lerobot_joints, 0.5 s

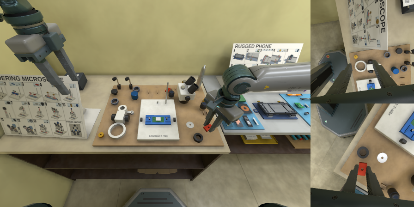R joints 103 54 -108 137 -91 80 -33, 425 -245 87, 0 -1 -100, 91 42 0, 23. L joints 116 58 -88 121 114 -103 -24, 465 297 298, 0 0 -100, 100 0 0, 63. Torso joints 622. Base. Head 0 48. Camera 133 0 566, 67 0 -74, 0 -100 0
{"right_j1.pos": 102.9, "right_j2.pos": 53.7, "right_j3.pos": -108.1, "right_j4.pos": 137.0, "right_j5.pos": -90.5, "right_j6.pos": 79.5, "right_j7.pos": -32.9, "right_grip.pos": 18, "left_j1.pos": 115.7, "left_j2.pos": 57.6, "left_j3.pos": -88.0, "left_j4.pos": 120.6, "left_j5.pos": 114.2, "left_j6.pos": -102.6, "left_j7.pos": -24.1, "left_grip.pos": 49, "t1.pos": 622.3, "forward.pos": 0.0, "left.pos": 0.0, "turn_left.pos": 0.0, "pan.pos": 0.0, "tilt.pos": 47.8}

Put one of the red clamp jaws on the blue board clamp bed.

{"right_j1.pos": 103.5, "right_j2.pos": 33.7, "right_j3.pos": -103.8, "right_j4.pos": 126.0, "right_j5.pos": -84.8, "right_j6.pos": 78.6, "right_j7.pos": -8.0, "right_grip.pos": 12, "left_j1.pos": 115.7, "left_j2.pos": 57.7, "left_j3.pos": -88.0, "left_j4.pos": 120.8, "left_j5.pos": 114.1, "left_j6.pos": -102.5, "left_j7.pos": -24.0, "left_grip.pos": 49, "t1.pos": 623.3, "forward.pos": 0.1, "left.pos": 0.0, "turn_left.pos": 0.0, "pan.pos": -0.1, "tilt.pos": 47.8}
